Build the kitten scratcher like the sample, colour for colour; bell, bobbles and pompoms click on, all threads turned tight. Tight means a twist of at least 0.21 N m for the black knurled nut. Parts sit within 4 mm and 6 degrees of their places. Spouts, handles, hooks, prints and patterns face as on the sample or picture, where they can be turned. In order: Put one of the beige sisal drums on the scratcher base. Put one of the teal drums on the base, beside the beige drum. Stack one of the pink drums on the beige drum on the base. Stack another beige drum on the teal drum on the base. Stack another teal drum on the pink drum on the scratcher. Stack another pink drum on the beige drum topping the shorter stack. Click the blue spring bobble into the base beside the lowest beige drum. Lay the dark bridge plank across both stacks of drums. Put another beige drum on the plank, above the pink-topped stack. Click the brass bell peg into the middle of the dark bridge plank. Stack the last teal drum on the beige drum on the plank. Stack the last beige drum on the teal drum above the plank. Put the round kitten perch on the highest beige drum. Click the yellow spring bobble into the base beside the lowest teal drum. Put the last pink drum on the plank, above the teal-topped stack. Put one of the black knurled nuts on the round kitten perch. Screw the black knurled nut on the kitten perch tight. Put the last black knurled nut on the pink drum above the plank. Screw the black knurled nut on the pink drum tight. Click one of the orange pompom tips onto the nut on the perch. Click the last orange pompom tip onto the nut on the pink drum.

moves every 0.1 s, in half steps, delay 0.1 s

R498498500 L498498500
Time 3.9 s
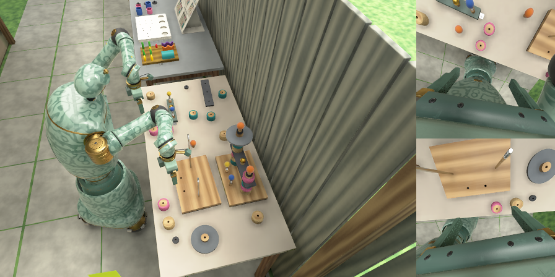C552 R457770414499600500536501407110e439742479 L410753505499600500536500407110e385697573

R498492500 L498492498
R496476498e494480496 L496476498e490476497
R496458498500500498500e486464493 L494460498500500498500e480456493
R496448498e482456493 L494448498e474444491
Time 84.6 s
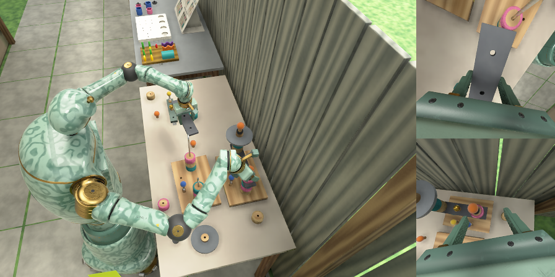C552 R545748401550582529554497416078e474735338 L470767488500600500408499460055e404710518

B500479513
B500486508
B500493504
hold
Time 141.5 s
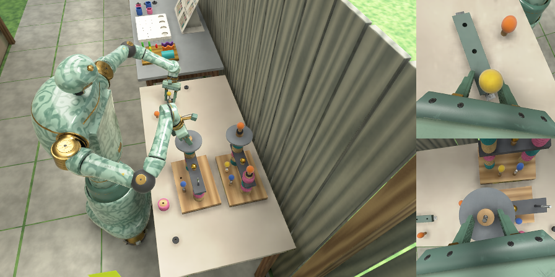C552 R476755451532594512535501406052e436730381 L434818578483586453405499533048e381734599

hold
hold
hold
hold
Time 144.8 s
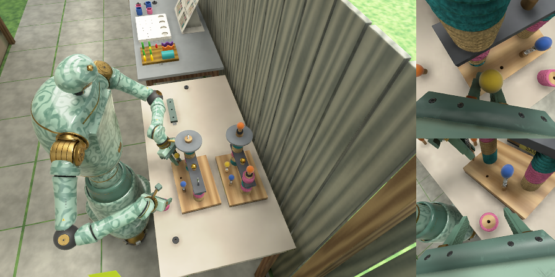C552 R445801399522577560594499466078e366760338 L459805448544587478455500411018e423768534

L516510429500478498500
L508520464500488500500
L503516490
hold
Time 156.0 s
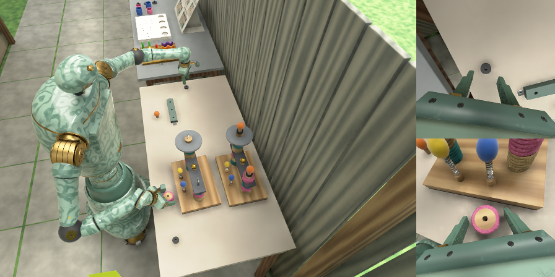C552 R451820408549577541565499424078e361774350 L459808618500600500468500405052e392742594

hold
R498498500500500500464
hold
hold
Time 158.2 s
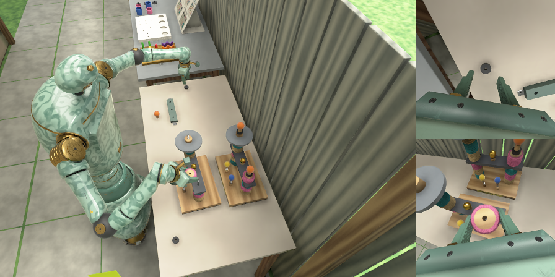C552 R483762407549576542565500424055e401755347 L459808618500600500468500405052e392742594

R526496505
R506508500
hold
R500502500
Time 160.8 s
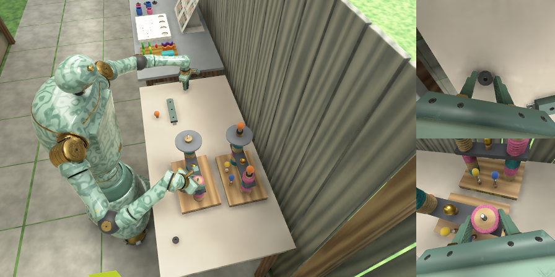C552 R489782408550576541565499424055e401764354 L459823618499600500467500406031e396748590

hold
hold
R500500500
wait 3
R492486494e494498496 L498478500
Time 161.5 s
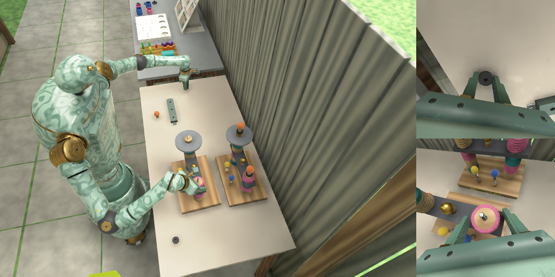C552 R489783408550577541565499424074e401765355 L459823618499600500467500406031e396748589

R481470485e489490485 L500454496
R466458468498500502500 L501432476
R457462450496502506478 L503426452
R456494434491504515500 L504434426
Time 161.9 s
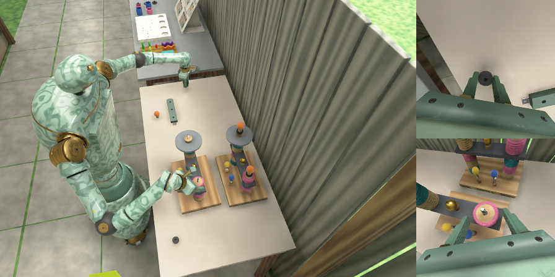C552 R485778405549577541565499424074e399763351 L459815616500600500467500406031e393745592

R458532422483506525500 L507444407
R461556416480508529500 L507450398
R463560414480508529500 L507450398
R461562412480510529500 L507452398
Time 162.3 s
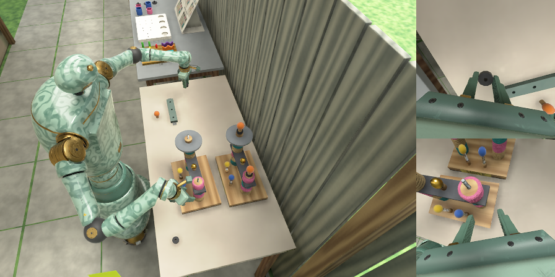C552 R477782390539587530561500421052e393755343 L461803599500600501467501406031e389740595

R461560412480510531500e487488489 L509450397
R461560414478508531500 L508452395
R461560416478508529500 L509452397
R462558418479508527500 L507450398
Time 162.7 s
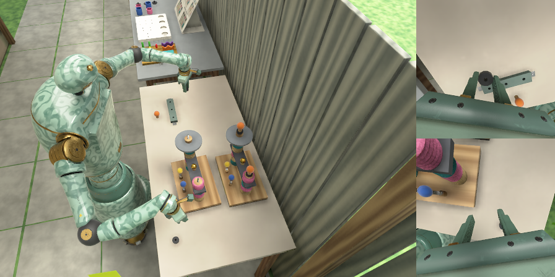C552 R469795371521597515556501417052e390752340 L463793577500600500467500406031e393738594

R466550424481508527500 L506450396
R475536443485506521500 L509450397
R484522467491504513500 L509452399
R491510484 L507450400
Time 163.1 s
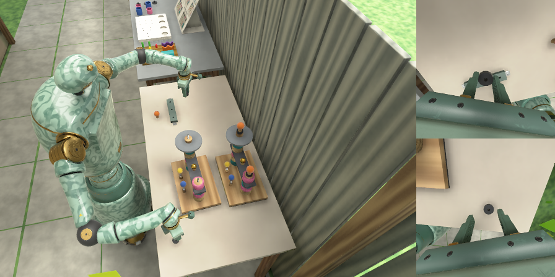C552 R463806356503600502551500414052e390751339 L465783556500600500467500406027e402738590

L507450401
L507452400
L507452400
L507452400e561474445
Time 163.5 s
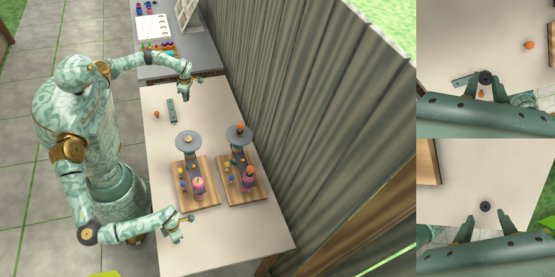C552 R461807354501600500551500414052e390751339 L467773535499600500467500406029e415733582

L507450400e559472439
L507452400
L507450400
L507452400
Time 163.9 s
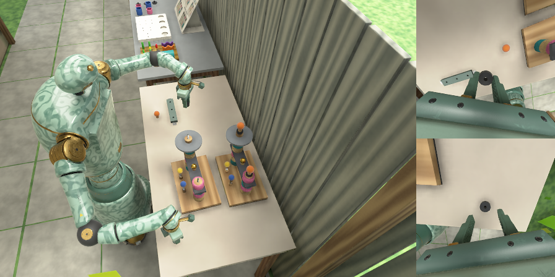C552 R462807354501600500551499414052e390751339 L469762514499600500467500406029e427726570

L507450400e542460422
L507450400e538464416
L507450400
L507452401
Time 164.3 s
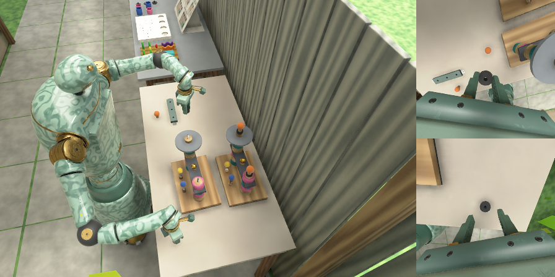C552 R462807354501600500551500414052e390751339 L471752493499600500467500406029e437717553

L507450400
L507452400
L507452400e503462398
L507450400e494468394
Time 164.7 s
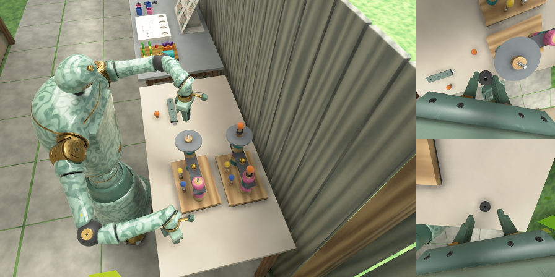C552 R462807354501600500551499414052e390751339 L472742472499600501467500406029e441707533

L507456405
L505480436
L502504468
L502510492
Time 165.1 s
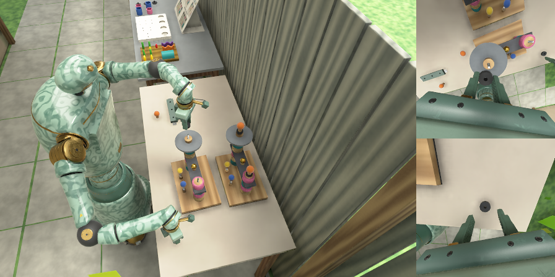C552 R462807354501600500551500414052e390751339 L474734453499600501467500406029e439701512

L502504500
hold
hold
L500510500
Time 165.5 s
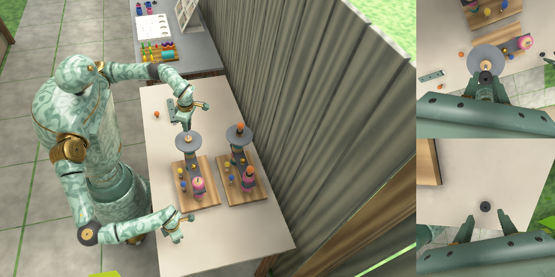C552 R462807354501600500551500414052e390751339 L474736452499600500467500406029e439702511

L500522500498498500500
L500536500
L498542502
L498538500
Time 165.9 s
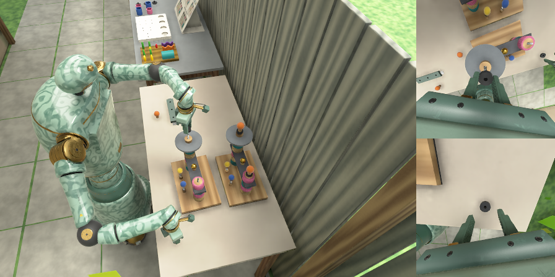C552 R462807354501600500551500414052e390751339 L475740452499600499468499405029e440705512

L498526500
L498516500
L500508502
L500504502
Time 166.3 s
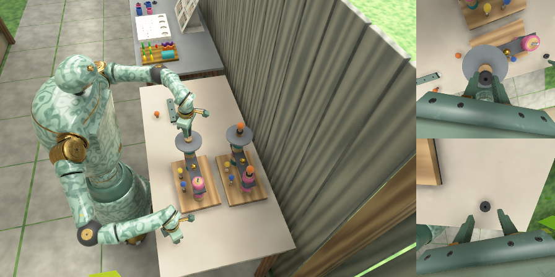C552 R462807354501600500551500414052e390751339 L474747452499600499468499405029e441709514

hold
hold
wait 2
L498502500
L498506500
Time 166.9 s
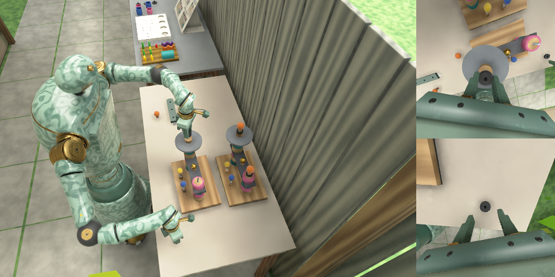C552 R462807354501600500551500414052e390751339 L474747452499600499468499405029e441710514

L498510500
L500514500
L500518500
L498516500e502518498
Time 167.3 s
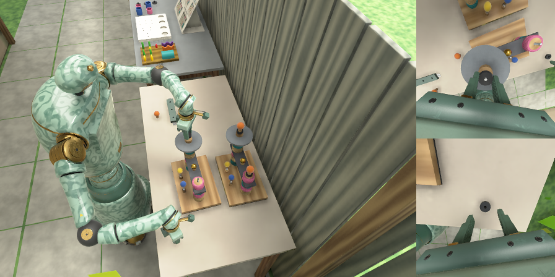C552 R462807354501600500551500414052e390751339 L474750452499600499468499405029e441711514

L498512500
L500506500500506500500
L500504500500542500500
L500504500500582500500
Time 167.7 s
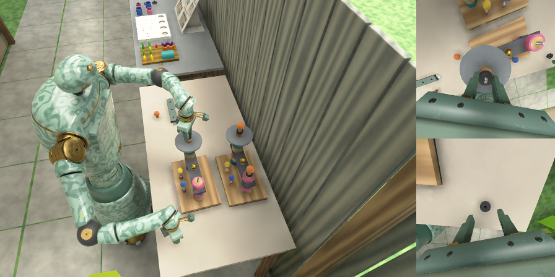C552 R461807354501600500551500414052e390751339 L474752452499600499463499407029e441714514

L500504500500602500500
L500504500500608500500
L500504500500608500500e500516492
L500504500500608500500e500504498
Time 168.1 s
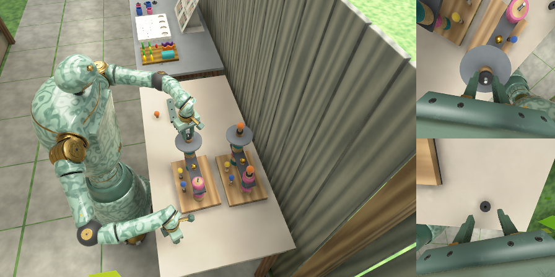C552 R461807354501600500551500414052e390751339 L474752452499600500411499454029e441718512

L500504500500608500500e500502500
L500504500500608500500e500504498
L500504500500608500500e500502498
L500504500500608500500e500502498
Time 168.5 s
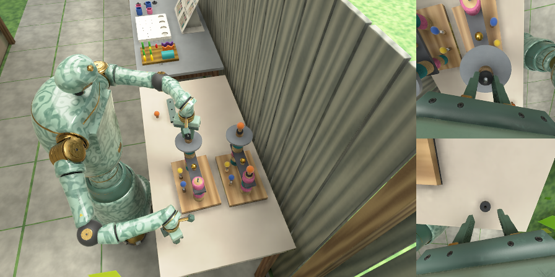C552 R461807354501600500551500414052e390751339 L474752452499600500404499529029e441719512

L500504500500608500500e500502500
L500504500500608500500e500504502
L498504500500608500500e500506500
L498504500500608500500e500504502
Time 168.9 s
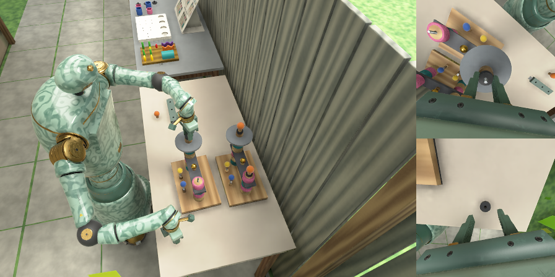C552 R461807354501600500551500414052e390752339 L475752452499600500452499588029e441718511

L498504500500608500500e500502500
L498504500500608500500e500502502
L498504500500610500500e500506500
L498504500500606500500e500506502
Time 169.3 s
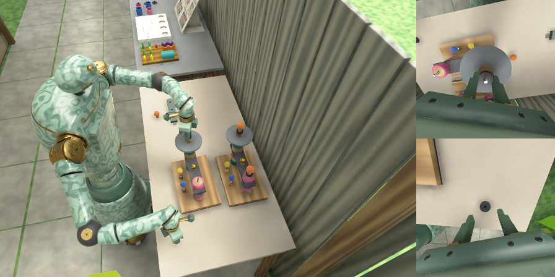C552 R462807354501600500551500414052e390751339 L475752452499600501527500596029e441719512

L498504500500606500500e500506502
L498504500500608500500e500506502
L498504500500608500500e500502504
L498504500500610500500
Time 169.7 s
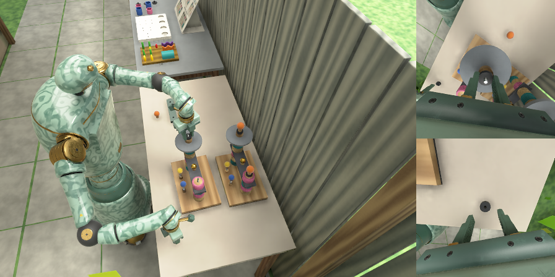C552 R461807354501600500551500414052e390752339 L474752452500600500586500551029e441719511

L498504502500608500500
L498504502500602500500
L498504502500566500500
hold
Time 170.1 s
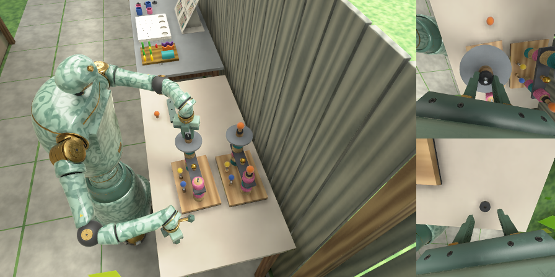C552 R462807354501600500551500414052e390751339 L474752452500600500598500481029e441722510

hold
hold
L500498502
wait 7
L498502500500498500511
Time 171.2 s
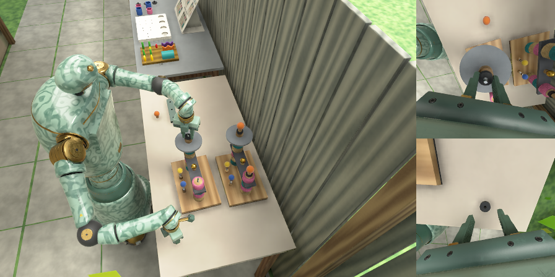C552 R462807354501600500551500414052e390751339 L474752452500600500597500477029e441723510

L498504500500490500500
L498502500500454500500
L500498500500414500500
L500498502500392500500
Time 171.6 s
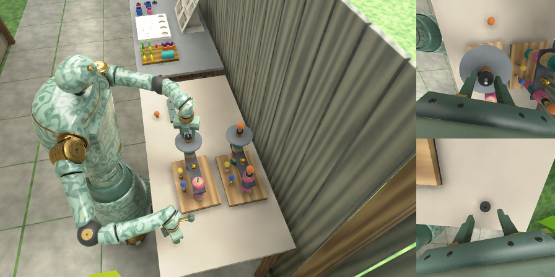C552 R462807354501600500551500414052e390751339 L474753452500600500600500499040e441722511

L500498502500388500500
L498498502500388500500
L498498500498390500500
L498498500498388500500
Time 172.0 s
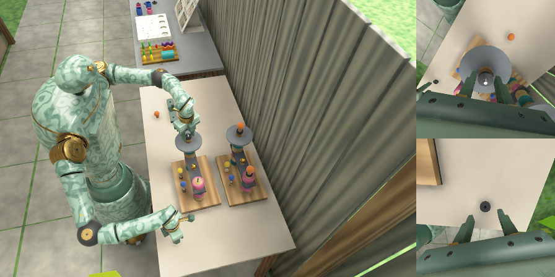C552 R462807354501600500551500414052e390751339 L474753452500600501570500572040e441715513

L498498500500390500500
L498498500500390500500
L500498500500390500500
L500496500500388500500
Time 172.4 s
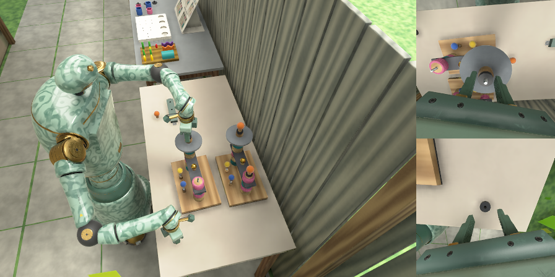C552 R462807354501600500551500414052e390751339 L474752452499600500496500600040e441708515

L498496500500390500500
L498498500500390500500
L498498500500390500500
L500498500500388500500
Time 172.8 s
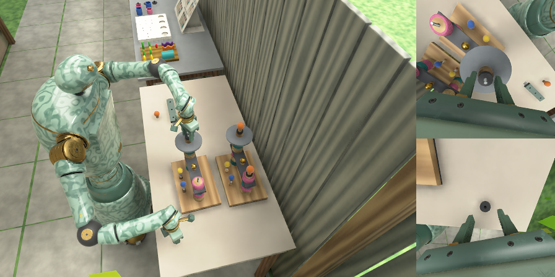C552 R462807354501600500551500414052e390751339 L474752452499600500426499567040e440701515

L498498500500390500500
L498498500500390500500
L498498500500390500500
L500498500500388500500
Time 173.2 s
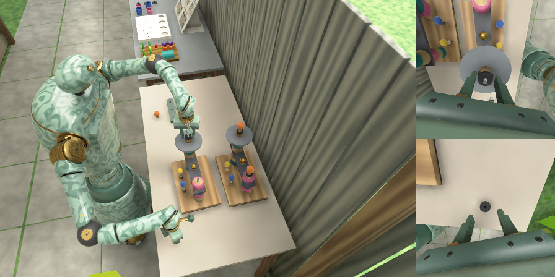C552 R462807354501600500551500414052e390751339 L474752452499600500400499493040e438695514

L500498502500388500500e494484496
L498498502498388500500e498492504
L498498500498388500500e500498504
L500498500500388500500e500500498
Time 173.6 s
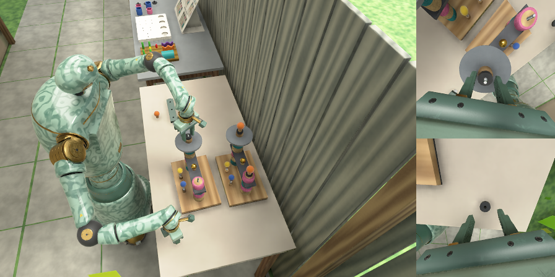C552 R462807354501600500551500414052e390752339 L474752452499600499437499422040e437691513

L500500500500390500500e500498496
L500498500500390500500e498494498
L498498502500388500500e500500502
L498498502500390500500e502504502
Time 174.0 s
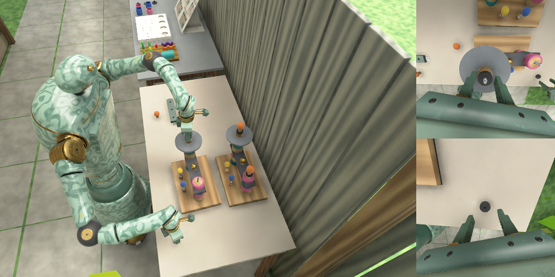C552 R462807354501600500551500414052e390751339 L475752452499600500513500401040e436690513

L498498500500398500480
L500498500500434500500
L498500500500484500500
L498500500500544500500
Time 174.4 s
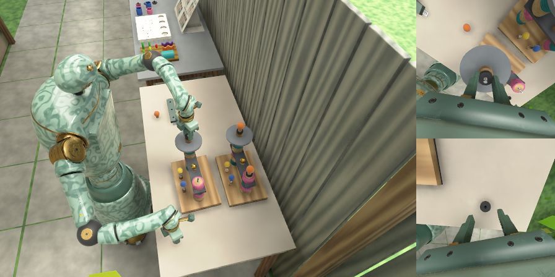C552 R461807354501600500551500414052e390751339 L474752452499600500565500424029e436689513

L498500500500588500500
L498500500500612500500
L498500500500616500500
L498500500500616500500
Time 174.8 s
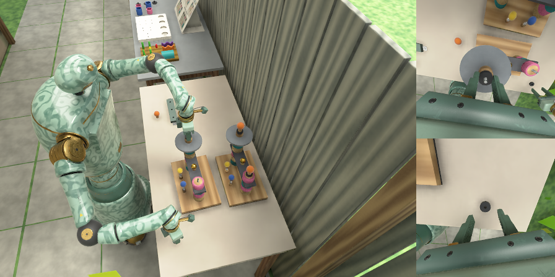C552 R462807354501600500551500414052e390751339 L474752452500600500509500400029e438694514

L498500500500614502500
L498500500500614502500
L498500500500614500500
L498500500500614500500
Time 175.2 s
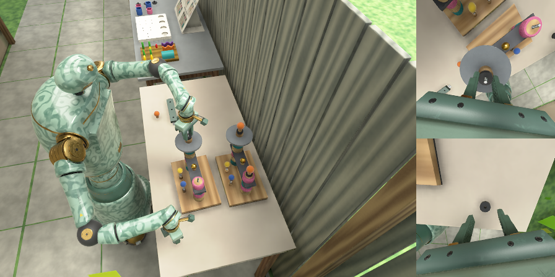C552 R462807354501600500551500414052e390751339 L474752452499600500433499426029e440701515

L498500500500614500500
L498500500500614500500
L498500500500614500500
L498500500500614500500
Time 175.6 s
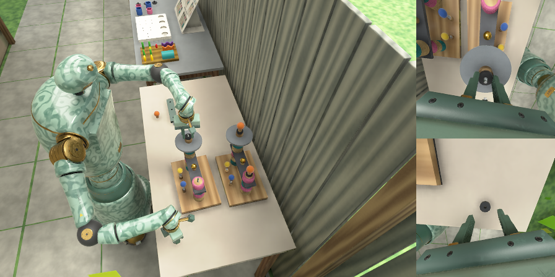C552 R462807354501600500551500414052e390751339 L474752452499600500400499499029e441708515

L498500500500614500500
L498500500500614500500e501540488
L498500500500612500500
L498500500500612500500e500524492
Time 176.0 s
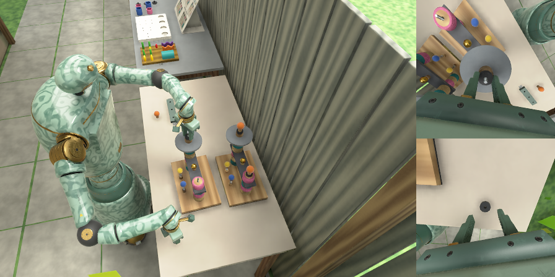C552 R462807354501600500551500414052e390751339 L474752452499600500431499573029e441715513

L498500500500614500500e500508494
L498500500500614500500e500502500
L498500500500614500500e500504500
L498500500500614500500e500502500
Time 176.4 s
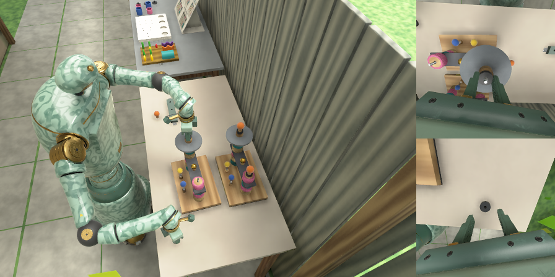C552 R462807354501600500551500414052e390751339 L474752452500600501507500600029e441718512

L498500500500612500500e500502500
L498500500500614500500e500502500
L498500500500616500500e500502504
L498498500500612500500e500502500
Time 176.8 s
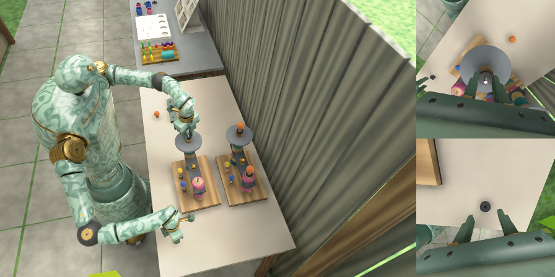C552 R462807354501600500551500414052e390751339 L474752452500600500578500563029e441719512

L498498500500612500500e500508496
L498498500500614500500
L498498500500606500500
L498498500500568500500
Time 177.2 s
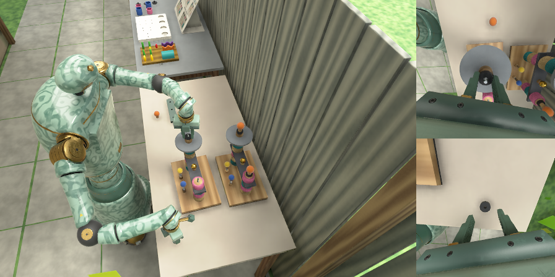C552 R462807354501600500551500414052e390751339 L474752452500600500599500487029e441721511

hold
L498498500500504500500
hold
L498498500500500500511
L498498500500498500500
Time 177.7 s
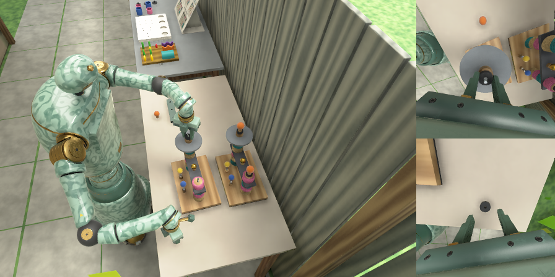C552 R462807354501600500551500414052e390751339 L474752452500600500594500466029e441723510

L498498500500488500500
L500500500500452500500
L500500502500412500500
L500498502500392500500
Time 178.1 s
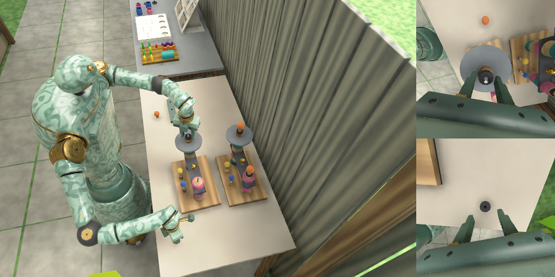C552 R462807354501600500551500414052e390751339 L474752451500600500598500481040e441722510

L498498502500388500500
L498498500500386500500
L498498500500386500500
L500498500500386500500
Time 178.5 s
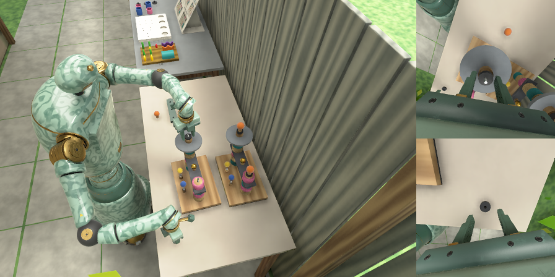C552 R462807354501600500551500414052e390751339 L474752452500600501582500557040e441715513

L500498500498388500500
L500498502500388500500
L498498502500388500500
L498498500500388500500
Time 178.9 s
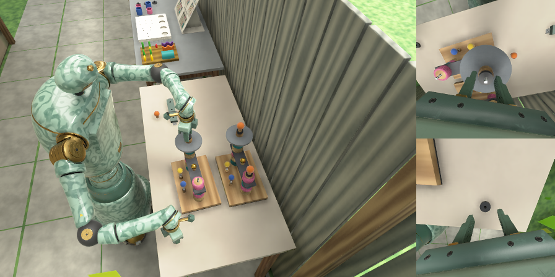C552 R462807354501600500551500414052e390751339 L474752452499600500514500599040e441707515

L498498500500388500500
L500498500500388500500
L498498500500388500500
L498498500500388500500
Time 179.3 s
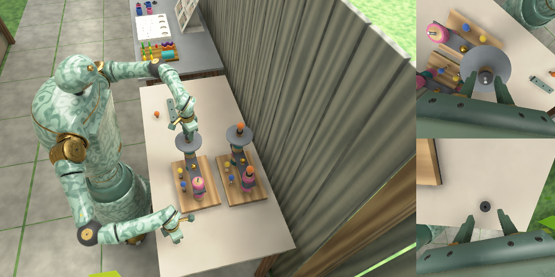C552 R462807354501600500551500414052e390751339 L474752452499600500437499578040e440701515

L498498500500388500500
L498498500500388500500
L498498500500388500500
L500498500500388500500
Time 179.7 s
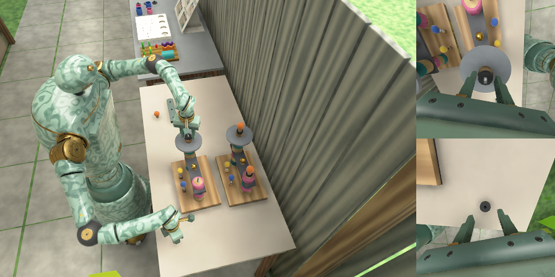C552 R462807354501600500551500414052e390751339 L474752452499600500400499507040e438694514

L500500500500388500500e494488498
L500500502500386500500e498494498
L498498502500388500500e500498502
L498496500500388500500e500500502
